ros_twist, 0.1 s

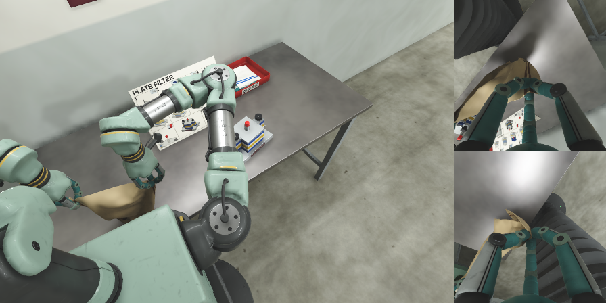R 328 -96 268, 0 0 -100, -99 -11 0, 1, tips 0 -8 145, 9 4 146, -5 5 146. L 371 136 269, 0 0 -100, 16 99 0, 0, tips 0 5 147, 5 -4 147, -9 -7 146. Base. Camera -102 -171 913, 52 -23 -82, -47 -88 -5

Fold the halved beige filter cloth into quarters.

right_twist: {linear: {x: 0.005, y: -0.087, z: 0.073}, angular: {x: 0.00, y: 0.00, z: -0.13}}
right_gripper: {position: 0.042}
right_thumb: {thumb_x: 0.000, thumb_y: 0.000, thumb_z: 0.000}
right_index: {index_x: 0.000, index_y: 0.000, index_z: 0.000}
right_middle: {middle_x: 0.000, middle_y: 0.000, middle_z: 0.000}
left_twist: {linear: {x: -0.031, y: -0.069, z: 0.071}, angular: {x: 0.00, y: -0.01, z: 0.56}}
left_gripper: {position: 0.046}
left_thumb: {thumb_x: 0.000, thumb_y: 0.000, thumb_z: 0.000}
left_index: {index_x: 0.000, index_y: 0.000, index_z: 0.000}
left_middle: {middle_x: 0.000, middle_y: 0.000, middle_z: 0.000}
cmd_vel: {linear: {x: 0.000, y: 0.000}, angular: {z: 0.00}}
